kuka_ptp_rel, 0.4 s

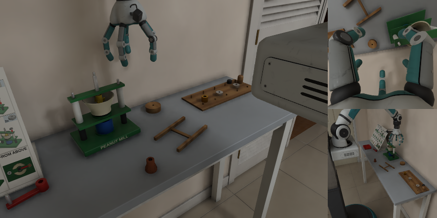R joints -17 38 93 -1 50 -7, 613 166 1096, -2 -1 -100, 91 41 -2, 122, tips 0 -71 147, 64 -21 147, 40 55 147, -40 55 147, -65 -21 147. Torso joints 863. Base. Camera -6 458 1288, 74 -46 -49, -55 -83 -4

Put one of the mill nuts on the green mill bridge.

PTP_REL {A1 8.68, A2 0.00, A3 5.67, A4 -0.03, A5 -6.10, A6 -24.77}
GRIP(90.9)
SET_thumb({thumb_x 0.0, thumb_y 9.9, thumb_z 0.0})
SET_index({index_x -12.9, index_y 4.5, index_z 0.0})
SET_middle({middle_x -8.2, middle_y -12.0, middle_z -0.1})
SET_ring({ring_x 8.6, ring_y -11.1, ring_z -0.1})
SET_little({little_x 13.7, little_y 4.5, little_z 0.0})
